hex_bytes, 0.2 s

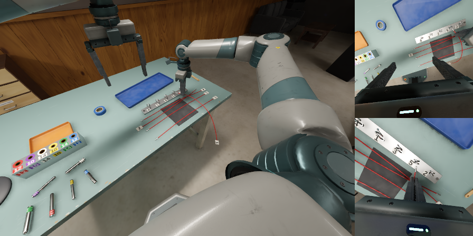R 34 486 624, 0 100 0, 36 0 93, 3. L -192 250 420, 0 100 0, 87 0 49, 128. Camera 527, 0 76 65, 100 0 0

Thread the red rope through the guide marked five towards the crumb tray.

897802807800800800FF8800800800800800800000
